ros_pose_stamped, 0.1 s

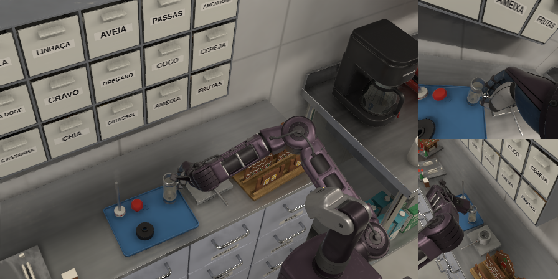R 554 66 144, 20 29 -93, 83 -56 1, 12, tips 13 27 104, 20 51 105, 4 52 105, -8 34 49, -18 34 44. Base. Camera -207 556 1322, 54 -42 -73, -56 -83 6
pose: {position: {x: 0.5542, y: 0.0661, z: 0.1440}, orientation: {x: -0.867, y: -0.463, z: -0.162, w: 0.083}}
gripper: {position: 0.0116}
thumb: {thumb_x: 0.0128, thumb_y: 0.0274, thumb_z: 0.1043}
index: {index_x: 0.0198, index_y: 0.0511, index_z: 0.1053}
middle: {middle_x: 0.0043, middle_y: 0.0521, middle_z: 0.1048}
ring: {ring_x: -0.0082, ring_y: 0.0336, ring_z: 0.0488}
little: {little_x: -0.0180, little_y: 0.0337, little_z: 0.0442}
base: {forward: 0.0000, left: 0.0000, turn_left: 0.000}

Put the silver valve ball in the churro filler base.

pose: {position: {x: 0.5699, y: 0.0133, z: 0.1375}, orientation: {x: -0.861, y: -0.474, z: -0.161, w: 0.086}}
gripper: {position: 0.0000}
thumb: {thumb_x: 0.0146, thumb_y: 0.0421, thumb_z: 0.0993}
index: {index_x: 0.0192, index_y: 0.0445, index_z: 0.1033}
middle: {middle_x: 0.0044, middle_y: 0.0455, middle_z: 0.1021}
ring: {ring_x: -0.0082, ring_y: 0.0345, ring_z: 0.0480}
little: {little_x: -0.0177, little_y: 0.0340, little_z: 0.0439}
